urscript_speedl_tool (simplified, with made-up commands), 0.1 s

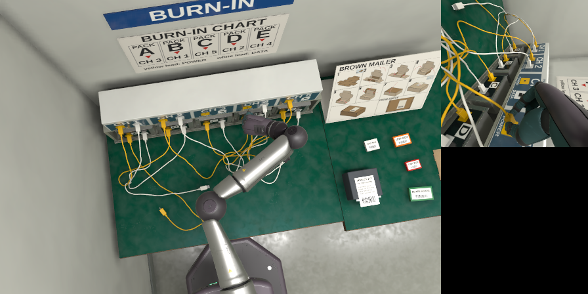R 115 1368 369, -10 75 66, -99 0 -16, 4, tips 15 33 124, 16 58 125, 7 46 63, -10 42 56, -22 41 51. Base. Camera 1581, 0 98 19, 100 0 0

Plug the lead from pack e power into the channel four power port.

speedl(in_tool([0.006, 0.002, 0.034, 0.02, 0.09, 0.04]), a=5)
rq_move(255)
set_thumb([0.000, 0.000, 0.000])
set_index([0.000, 0.000, 0.000])
set_middle([0.000, 0.000, 0.000])
set_ring([0.000, 0.000, 0.000])
set_little([0.000, 0.000, 0.000])
set_base([0.000, 0.000, 0.00])
